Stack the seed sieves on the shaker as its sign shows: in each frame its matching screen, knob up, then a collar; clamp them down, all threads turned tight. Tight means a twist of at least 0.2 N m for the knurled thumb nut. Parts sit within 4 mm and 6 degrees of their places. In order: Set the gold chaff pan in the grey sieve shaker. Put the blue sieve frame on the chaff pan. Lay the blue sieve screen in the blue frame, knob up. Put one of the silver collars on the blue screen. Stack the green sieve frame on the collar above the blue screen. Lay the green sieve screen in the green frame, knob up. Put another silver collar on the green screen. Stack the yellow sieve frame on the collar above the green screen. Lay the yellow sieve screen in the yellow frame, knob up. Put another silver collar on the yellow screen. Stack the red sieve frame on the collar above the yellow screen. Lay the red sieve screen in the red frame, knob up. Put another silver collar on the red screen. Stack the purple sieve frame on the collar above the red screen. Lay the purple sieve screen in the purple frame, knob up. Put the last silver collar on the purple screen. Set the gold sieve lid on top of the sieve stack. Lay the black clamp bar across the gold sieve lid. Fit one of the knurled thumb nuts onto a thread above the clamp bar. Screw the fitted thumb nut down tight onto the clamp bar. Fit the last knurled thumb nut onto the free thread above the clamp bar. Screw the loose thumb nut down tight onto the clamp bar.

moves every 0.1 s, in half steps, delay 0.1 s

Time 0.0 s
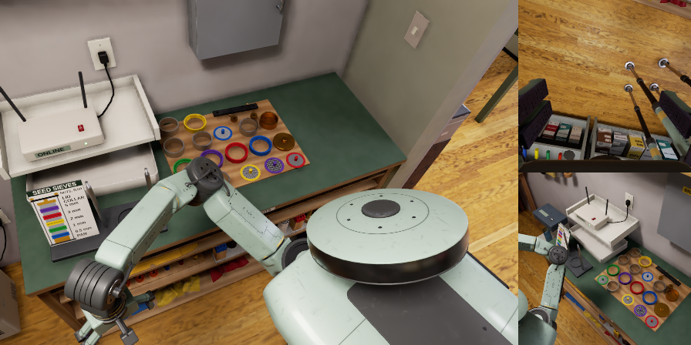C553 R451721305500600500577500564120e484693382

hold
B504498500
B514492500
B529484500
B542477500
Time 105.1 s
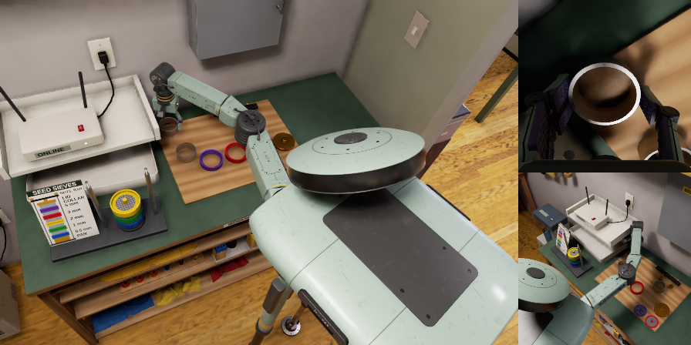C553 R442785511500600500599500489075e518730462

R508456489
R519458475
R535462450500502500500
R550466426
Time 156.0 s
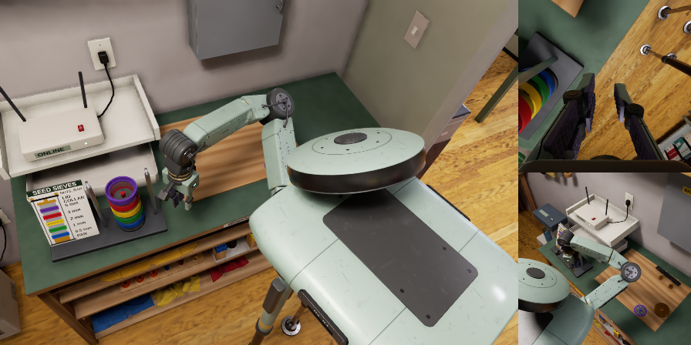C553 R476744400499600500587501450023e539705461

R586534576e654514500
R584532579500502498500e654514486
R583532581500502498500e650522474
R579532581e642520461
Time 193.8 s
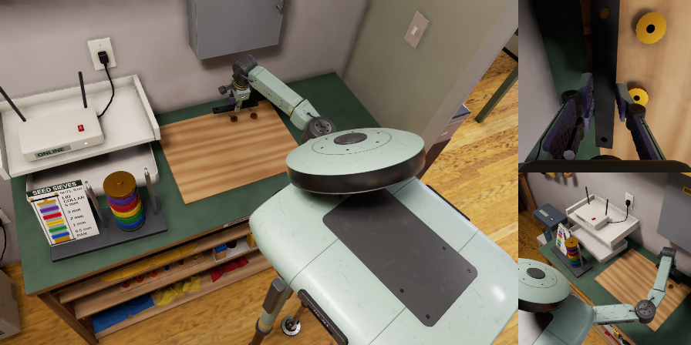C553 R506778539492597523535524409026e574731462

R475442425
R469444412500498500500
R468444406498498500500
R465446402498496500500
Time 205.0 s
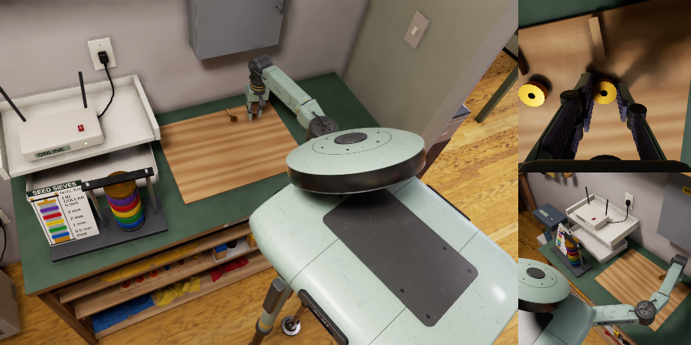C553 R526786536500600500597500525027e576729461

hold
hold
hold
R500484500
R498466498
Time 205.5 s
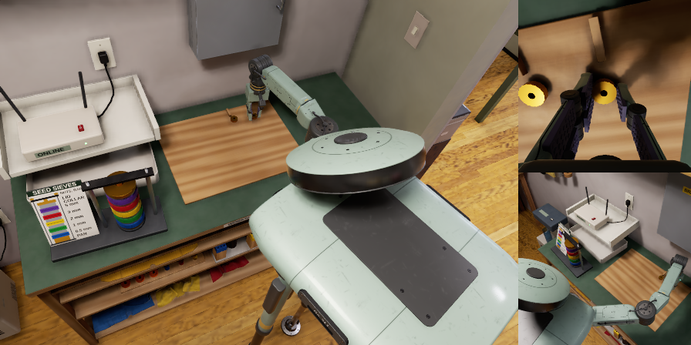C553 R526786536500600500597500525027e576729461

R488452488500496500500
R476448473500492500500
R457448452500484500500
R442448434500480500500
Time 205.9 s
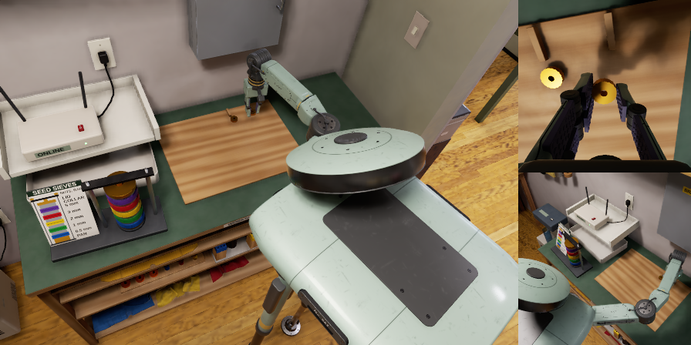C553 R523777532500600501596500529027e577725460

R432450421498476500500
R430452419498476500500
R427454418498474500500
R425456418498474500500
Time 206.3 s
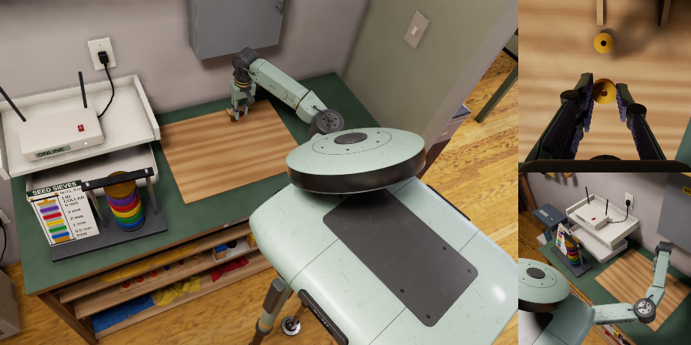C553 R509767516500600501590499544027e578720459

R425456416498474500500
R425456416498476500500
R425458416498476500500
R427458418498476500500
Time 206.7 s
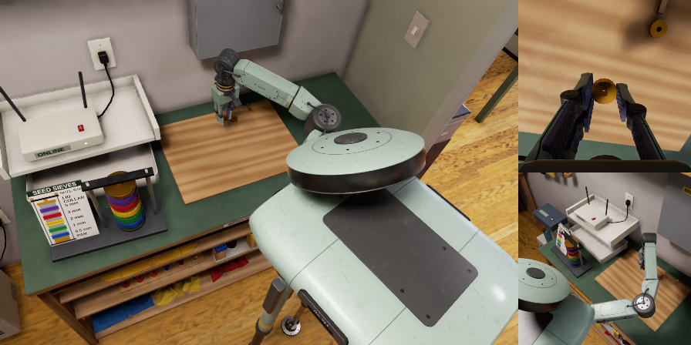C553 R494758499500600500580499560027e574715459

R427458418498474500500
R427458418500474500500
R425458416500474500500
R425458416500474500500
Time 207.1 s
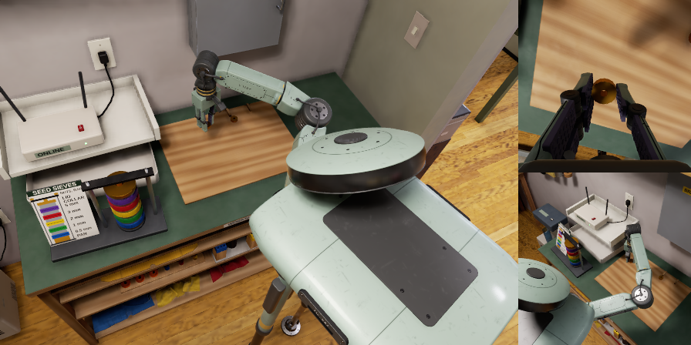C553 R479749482501600501568499573027e565710461

R427458418498476500500
R425458416498474502500
R428460420500476502500
R425458418500474500500
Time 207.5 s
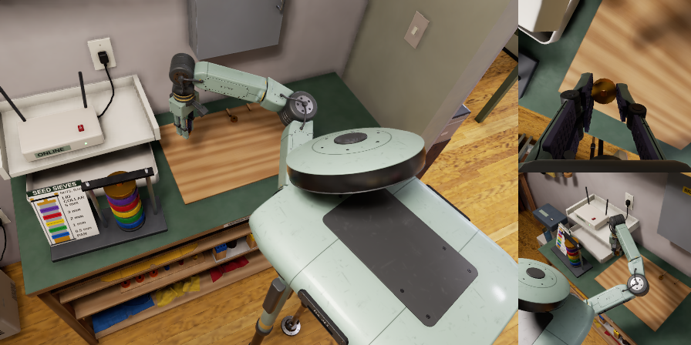C553 R464741465500600500554500584027e552705461

R425458416500474500500
R425458416498474500500
R427460416498476500500
R427460418500476500500
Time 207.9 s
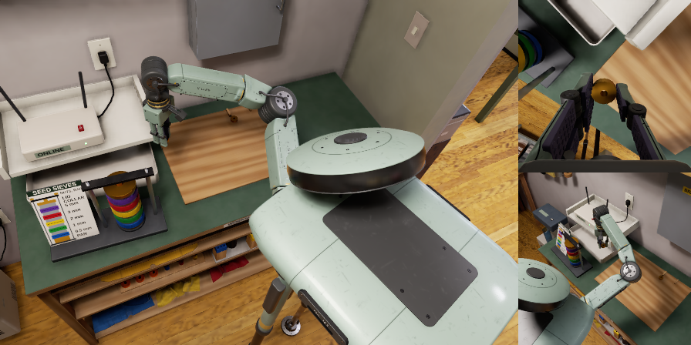C553 R449732448501600500538500593027e536700459

R425462418500474502500
R427462418500474502500
R425462416500474502500
R425464416500476500500e416478448
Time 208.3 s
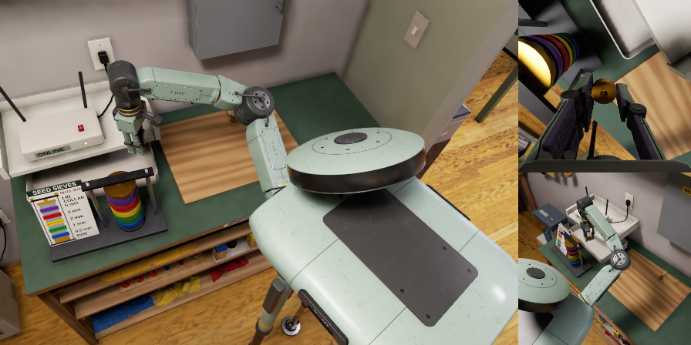C553 R431723429500600500518500598027e513694450

R425466416500476500500e414478440
R425470416500474502500e416484436
R425474416500474502500e417490431
R426480420500476502500e421494427
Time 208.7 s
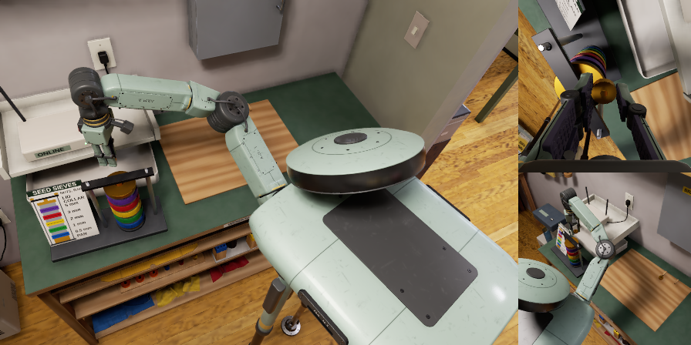C553 R418717414501600500502500600027e499691440

R433488427500478502500e431498431
R442496438500482502500
R460504459500488502500
R474508477500492502500
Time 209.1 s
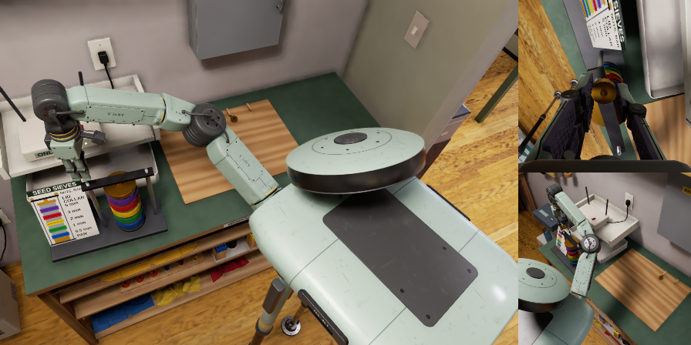C553 R405715400501600500488500599027e484691425

R488508490
hold
R500500500
hold
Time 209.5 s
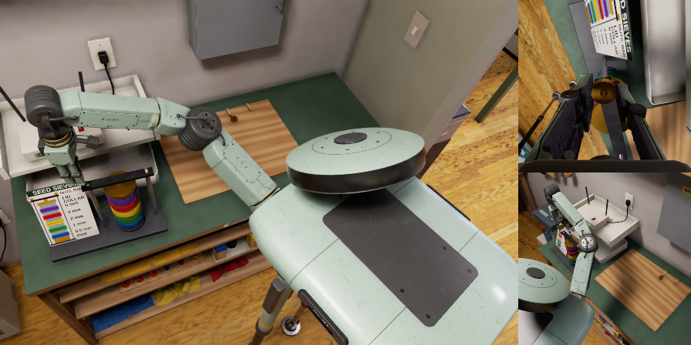C553 R403716398500600501485499599027e481692423

R500500500500498500500
R508504501500492500500
R517508504500484500500
R521512505498482498500
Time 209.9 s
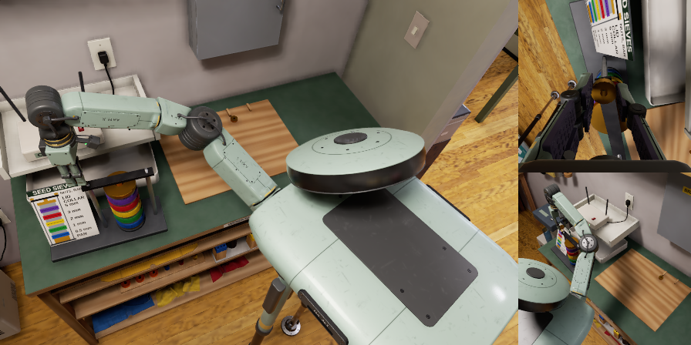C553 R404717398499600501480499598027e483692424

R519514503498482498500
R510518503
R504520501
R500520500
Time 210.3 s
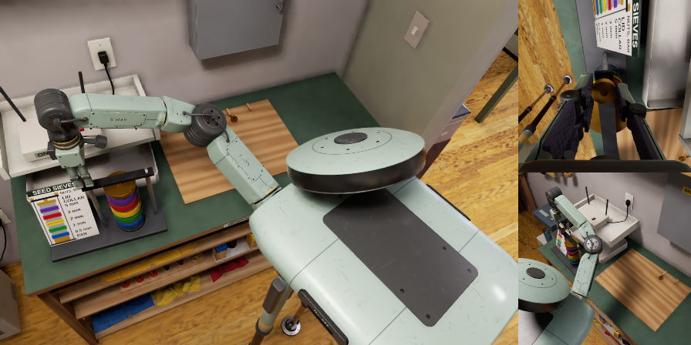C553 R407720398500600500472500596027e484694428

R500516500
R500508500
hold
hold
R498502500500542500500
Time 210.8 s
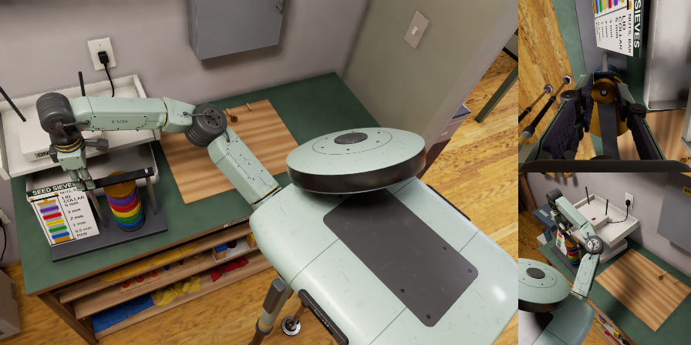C553 R407722398500600500472500596027e485695429

R498502500500588500500
R498502500500612500500
R498502500500614500500
R498502500500612500500e511476492
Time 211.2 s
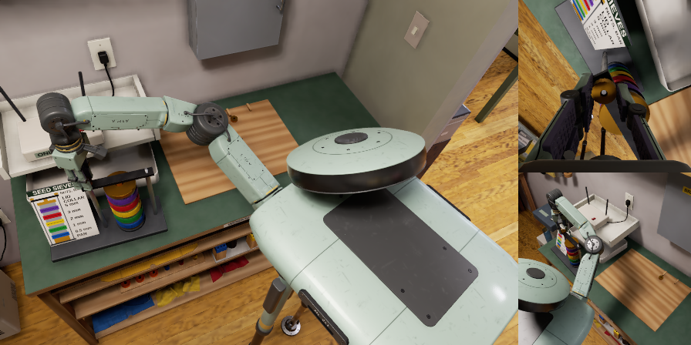C553 R407722398500600500520500598027e486693429

R498502500500614500500
R498502500500614500500e502494498
R496502501500614500500
R496502501500614500500e500498498
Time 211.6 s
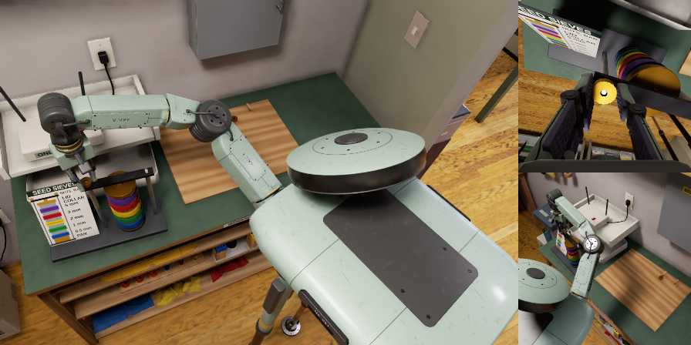C553 R407722398500600500589500546027e487689428

R496502501500614500500e496502499
R496502501500616500500
R496502501500614500500e496502499
R496502501500614500500e496504501
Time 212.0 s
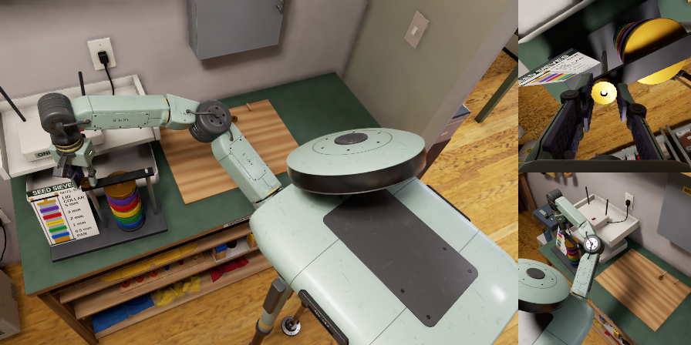C553 R407722398500600500595500470027e488689428

R496502501500614500500
R496502501500616500500e500496498
R496500503500616500500e498500498
R496500503500612500500
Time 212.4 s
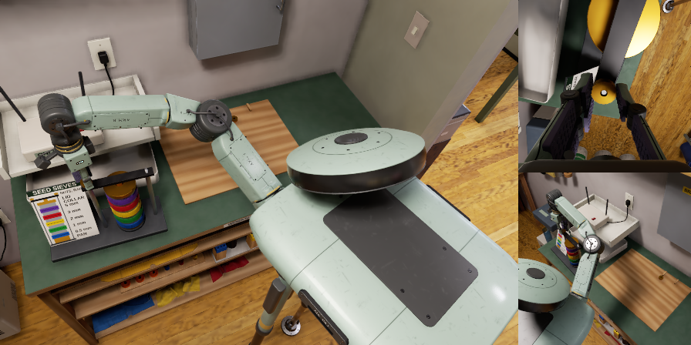C553 R407723398500600500553500415027e488689428

R496500503500612500500e498502498
R496500503500612500500
R496500503500614500500e498500500
R496500503500612500500e498504502
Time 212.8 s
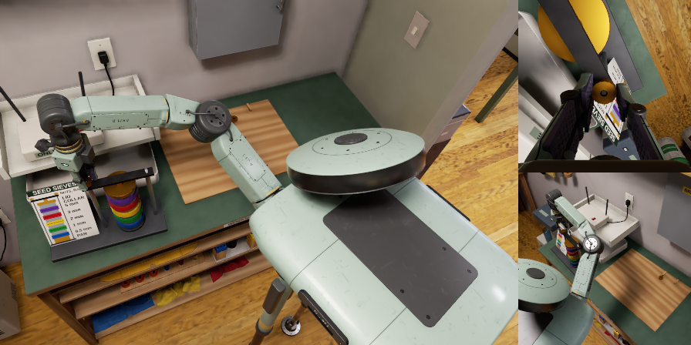C553 R407723398500600500468500405027e488689427

R496500503500614500500
R498500502500614500500e498506502
R498500502500612500500
R498500502500614500500e502496500
